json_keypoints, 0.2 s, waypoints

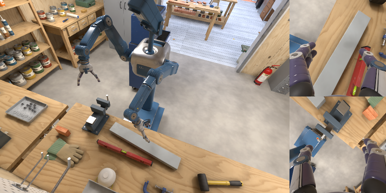R 530 -331 343, 21 9 -97, 67 -74 7, 126, tips 0 -75 146, 12 74 147, -12 74 147. L 662 216 156, -10 56 -82, 94 33 11, 112, tips 0 65 145, 12 -64 147, -12 -64 147. Camera 1133 288 1098, -63 -17 -75, -34 94 7
{"right": {"points": [505.5, -342.2, 459.9, 481.7, -276.9, 337.8, 579.0, -385.4, 348.2], "thumb": [0.0, -74.9, 145.6], "index": [11.5, 73.6, 146.7], "middle": [-11.5, 73.6, 146.7]}, "left": {"points": [673.1, 149.1, 255.0, 723.3, 237.7, 163.5, 599.9, 194.3, 148.5], "thumb": [0.0, 65.1, 145.3], "index": [11.5, -63.8, 146.9], "middle": [-11.5, -63.8, 146.9]}}

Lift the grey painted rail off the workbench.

{"right": {"points": [505.5, -342.2, 459.8, 481.8, -276.8, 337.8, 579.0, -385.3, 348.1]}, "left": {"points": [683.1, 132.8, 244.8, 748.1, 213.5, 155.2, 617.1, 200.5, 145.7], "thumb": [0.0, 64.8, 145.0], "index": [11.5, -63.6, 146.5], "middle": [-11.5, -63.6, 146.5]}}
